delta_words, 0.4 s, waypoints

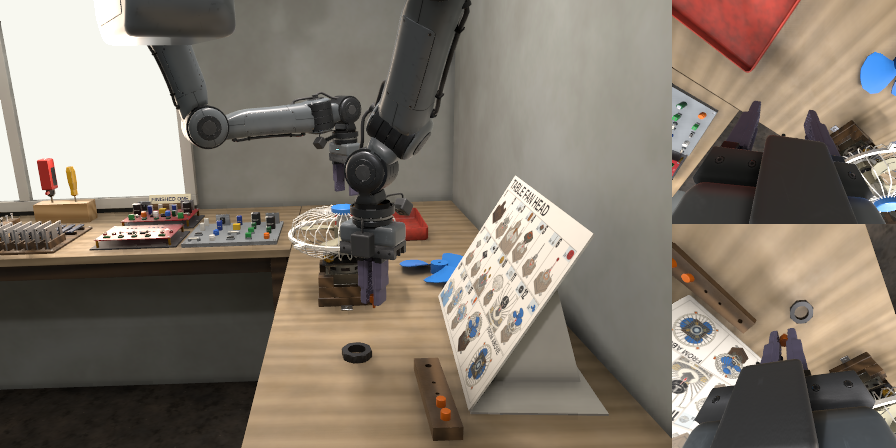R 49 349 841, 0 100 -1, -87 0 49, 12. L 18 295 1453, 0 100 0, 51 0 -86, 64. Base. Camera 473, -1 26 97, 100 4 0

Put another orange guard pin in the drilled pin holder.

R right 72 down 43 near 112 ccw 9 close 12 L right 0 tipaway 0 B500500500
